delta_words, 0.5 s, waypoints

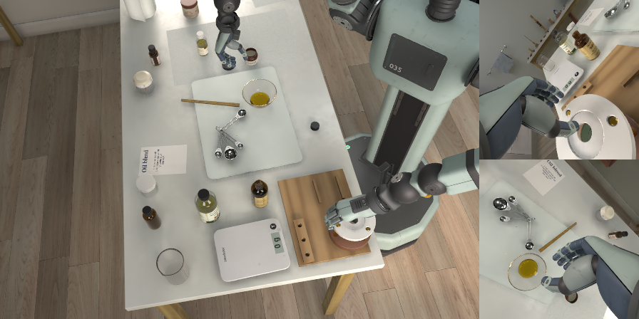R -72 985 928, 55 83 -9, -83 56 2, 32, tips 13 17 104, 18 61 106, 3 61 105, -10 62 102. L 185 1078 459, -15 99 0, 98 15 13, 46, tips 12 -10 104, 18 -69 105, 3 -69 105, -10 -69 102. Base. Camera 1196, -6 86 51, 100 7 0

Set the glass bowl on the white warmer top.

R left 10 down 20 away 5 open 1t500499500i500500500m500499500r500500500 L up 30 near 5 open 21t500512500i500489500m500488501r500488500 B500500500
